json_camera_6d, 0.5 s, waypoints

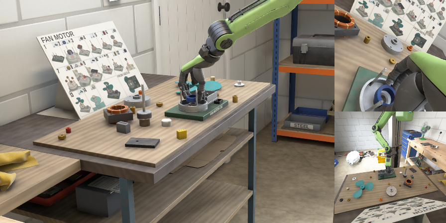R 81 -51 1603, 4 96 29, -71 -18 68, 35, tips 15 21 124, 24 71 125, 6 70 125, -10 43 56. Base. Camera 491, -4 -96 -29
{"arm": {"position": [0.081, -0.051, 1.603], "rotation": [-0.698, 0.231, -0.678, -0.715, -0.177, 0.676], "gripper": 0.035, "thumb": [0.015, 0.021, 0.124], "index": [0.024, 0.071, 0.125], "middle": [0.006, 0.070, 0.125], "ring": [-0.010, 0.043, 0.056]}, "base": [0.000, 0.000, 0.000]}

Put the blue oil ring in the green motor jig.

{"arm": {"position": [0.081, -0.045, 1.606], "rotation": [-0.696, 0.229, -0.680, -0.717, -0.175, 0.675], "gripper": 0.021, "thumb": [0.016, 0.037, 0.121], "index": [0.023, 0.063, 0.124], "middle": [0.006, 0.063, 0.123], "ring": [-0.010, 0.042, 0.056]}, "base": [0.000, 0.000, 0.001]}
